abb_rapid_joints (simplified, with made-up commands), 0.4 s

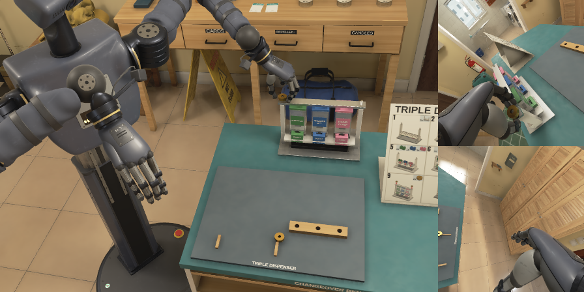R joints 111 30 -79 112 -101 98 -100, 483 -58 446, 0 0 -100, 100 0 0, 96, tips 15 -12 123, 21 106 124, 4 106 125, -13 107 122, -28 104 102. L joints 78 125 -94 133 55 -50 56, 295 523 212, -1 -1 -100, -85 -53 1, 31, tips 15 -24 124, 24 -70 126, 6 -70 126, -10 -40 66, -22 -39 60. Torso joints 834. Base. Camera 1115 -274 1123, -60 39 -70, 63 77 -12
T_ROB_R: MoveAbsJ [111.2,30.0,-78.8,112.0,-101.5,97.9,-100.1], v10, fine, tool0;
T_ROB_R: g_MoveTo 96.0;
T_ROB_R: Set_thumb [14.9,-12.0,123.1];
T_ROB_R: Set_index [21.1,105.6,124.2];
T_ROB_R: Set_middle [3.9,106.3,125.3];
T_ROB_R: Set_ring [-12.5,106.7,121.6];
T_ROB_R: Set_little [-28.2,104.4,102.2];
T_ROB_L: MoveAbsJ [78.0,124.8,-94.1,133.2,54.9,-50.0,55.5], v10, fine, tool0;
T_ROB_L: g_MoveTo 30.8;
T_ROB_L: Set_thumb [15.0,-24.1,124.3];
T_ROB_L: Set_index [24.1,-69.8,125.8];
T_ROB_L: Set_middle [6.3,-69.9,125.8];
T_ROB_L: Set_ring [-10.0,-39.8,66.2];
T_ROB_L: Set_little [-21.6,-39.2,59.6];
Set_torso [834.5];
Set_base [0.0,0.0,0.0];

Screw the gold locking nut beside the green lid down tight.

T_ROB_R: MoveAbsJ [111.1,30.0,-78.9,112.0,-101.6,97.9,-100.0], v10, fine, tool0;
T_ROB_L: MoveAbsJ [83.2,108.6,-95.4,135.0,48.2,-91.9,109.6], v200, fine, tool0;
T_ROB_L: g_MoveTo 30.7;
T_ROB_L: Set_thumb [15.6,-23.9,124.3];
T_ROB_L: Set_index [24.1,-69.1,125.8];
T_ROB_L: Set_middle [6.3,-70.0,125.8];
T_ROB_L: Set_little [-21.4,-39.3,59.7];
